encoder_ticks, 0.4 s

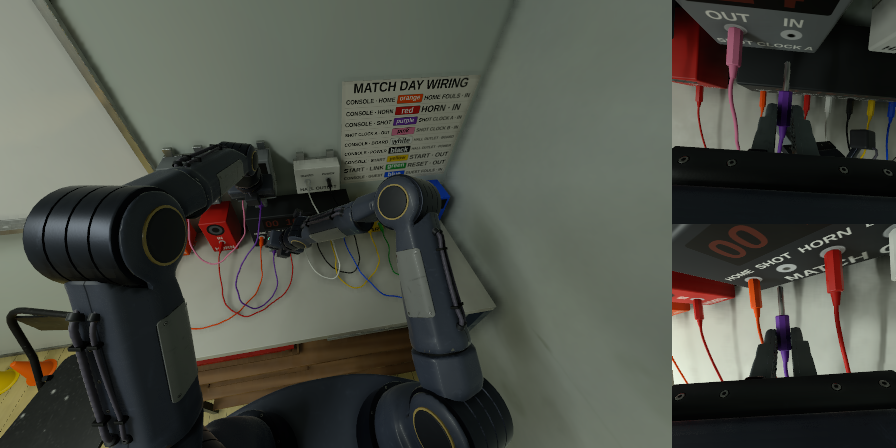R joints -15 61 14 86 -59 11 77, 586 111 71, 43 48 -77, -1 -85 -53, 13. L joints -36 40 -32 76 -5 47 13, 626 122 249, 42 0 -91, 0 -100 0, 13. Torso joints 572. Base. Camera 54 -12 727, 68 -11 -72, -16 -99 0
1882,2739,2202,3027,1381,2174,2925,13,1637,2504,1680,2914,1989,2587,2191,13,572,0,0,2048

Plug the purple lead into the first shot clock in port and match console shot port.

1885,2763,2192,3009,1379,2162,2920,0,1653,2523,1687,2884,1996,2594,2185,0,572,0,0,2048
